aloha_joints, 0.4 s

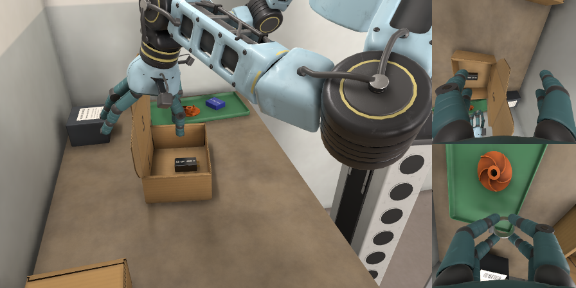R joints 14 29 -20 89 32 -89 -101, 468 -287 86, 6 1 -100, -47 88 -2, 11, tips 19 -14 130, 19 14 130, -19 14 130, -19 -15 130. L joints 39 45 -48 116 51 -86 -114, 482 150 250, 30 -17 -94, 93 26 25, 112, tips 19 66 131, 19 -66 131, -19 -66 131, -19 66 131. Torso joints 818. Base. Camera 393 693 554, -7 -83 -55, -100 8 -1
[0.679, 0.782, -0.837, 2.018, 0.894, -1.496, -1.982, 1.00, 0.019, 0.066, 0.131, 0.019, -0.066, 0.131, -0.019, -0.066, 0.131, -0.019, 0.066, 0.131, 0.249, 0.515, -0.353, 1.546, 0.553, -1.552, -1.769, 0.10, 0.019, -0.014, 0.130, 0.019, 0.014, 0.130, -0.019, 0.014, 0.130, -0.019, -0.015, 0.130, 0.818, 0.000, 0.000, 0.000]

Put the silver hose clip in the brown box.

[0.680, 0.780, -0.838, 2.013, 0.894, -1.496, -1.984, 1.00, 0.019, 0.066, 0.131, 0.019, -0.066, 0.131, -0.019, -0.066, 0.131, -0.019, 0.066, 0.131, 0.092, 0.381, -0.405, 1.911, 0.315, -1.644, -1.298, 0.00, 0.018, -0.003, 0.126, 0.019, -0.003, 0.122, -0.019, -0.003, 0.122, -0.019, 0.001, 0.123, 0.818, 0.000, 0.000, 0.000]
